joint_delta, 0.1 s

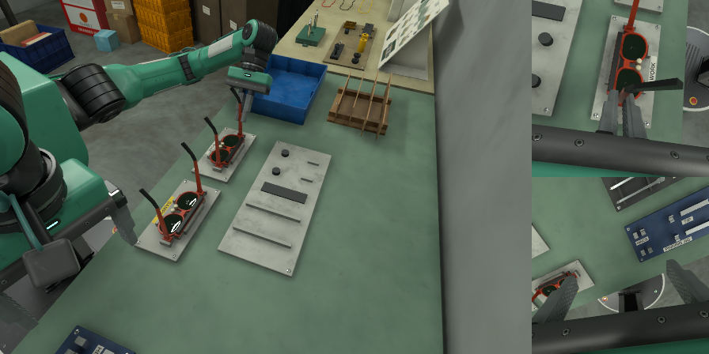R joints 129 19 -98 88 126 -97 68, 524 -29 1019, 0 0 -100, 0 -100 0, 110. L joints 137 113 -107 118 122 -102 -53, 332 486 858, 18 -59 -79, -96 -28 -1, 7. Torso joints 374. Base. Camera 768 -49 1343, -38 58 -72, 81 58 5

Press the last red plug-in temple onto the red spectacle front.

L497504497503496503496493 B500500500
